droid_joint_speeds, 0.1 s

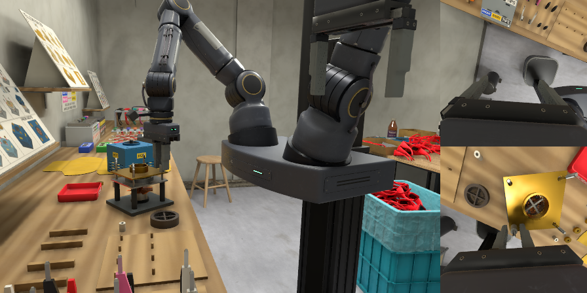R joints 7 37 22 122 -54 41 41, 371 -141 122, 0 0 -100, 31 -95 0, 26. L joints 4 -6 -25 102 -21 74 -24, 299 439 343, 0 0 -100, 0 -100 0, 110. Torso joints 583. Base. Camera 654 744 337, -46 -87 -17, -88 47 2

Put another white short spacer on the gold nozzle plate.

[0.07, -0.31, 0.22, -0.03, 0.37, 0.28, -0.29, 0.77, 0.00, 0.00, 0.00, 0.00, 0.00, 0.00, 0.00, 0.00, 0.000, 0.000, 0.000, 0.00]
